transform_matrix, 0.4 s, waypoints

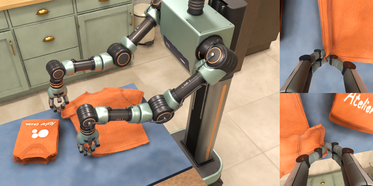R 670 -148 42, 11 2 -99, 99 -6 11, 0, tips 0 -8 146, 12 3 146, -12 4 147. L 616 151 36, 5 -6 -100, -100 8 -6, 0, tips 0 5 145, 12 -4 147, -12 -2 146. Base. Camera 768 993 1162, -31 -66 -68, -91 42 1
right matrix: 0.057 0.993 0.107 0.670 0.998 -0.060 0.021 -0.148 0.028 0.106 -0.994 0.042; gripper: 0.000; thumb: 0.000 -0.008 0.146; index: 0.012 0.003 0.146; middle: -0.012 0.004 0.147
left matrix: -0.080 -0.995 0.054 0.616 -0.995 0.077 -0.060 0.151 0.056 -0.058 -0.997 0.036; gripper: 0.000; thumb: 0.000 0.005 0.145; index: 0.012 -0.004 0.147; middle: -0.012 -0.002 0.146
base: 0.000 0.000 0.000

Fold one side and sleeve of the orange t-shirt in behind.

right matrix: 0.061 0.981 0.182 0.661 0.996 -0.072 0.055 -0.152 0.067 0.178 -0.982 0.065; thumb: 0.000 0.022 0.126; index: 0.012 -0.019 0.133; middle: -0.012 -0.020 0.133
left matrix: -0.084 -0.992 0.097 0.613 -0.994 0.076 -0.083 0.155 0.075 -0.104 -0.992 0.048; thumb: 0.000 -0.023 0.127; index: 0.012 0.020 0.133; middle: -0.012 0.019 0.134
